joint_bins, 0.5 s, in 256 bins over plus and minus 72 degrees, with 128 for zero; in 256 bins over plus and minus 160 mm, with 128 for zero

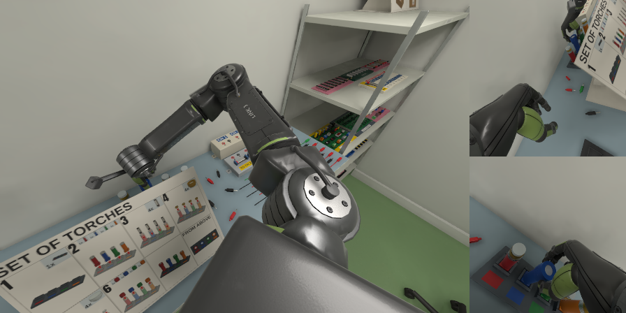R joints 103 43 -124 108 -129 66 -78, 524 -223 125, -1 0 -100, 93 -37 -1, 30, tips 15 24 124, 24 70 125, 7 69 125, -10 40 62, -21 40 55. L joints 98 49 -98 84 113 -55 -31, 556 195 232, 0 0 -100, -50 87 0, 13, tips 15 -27 124, 15 -66 125, 7 -44 74, -10 -40 66, -21 -39 60. Torso joints 469. Base. Head -59 44. Camera 66 -71 621, 37 -62 -70, -86 -51 0

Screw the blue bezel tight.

115 102 143 94 164 181 194 40 129 128 128 128 128 129 127 129 128 128 129 124 127 129 126 128 128 128 128 128 128 128 33 128 128 128 128 128 128 128 128 128 128 128 128 128 128 128 128 128 128 128 128 128
